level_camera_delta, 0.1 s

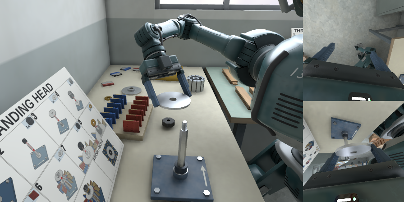R 60 270 551, 35 71 -60, 87 -1 49, 99. L 488 274 -75, 1 100 0, -90 1 43, 110. Base. Camera 449, 0 45 89, 100 0 0

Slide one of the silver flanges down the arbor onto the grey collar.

R483478464499501500481 L500500500 B500500500
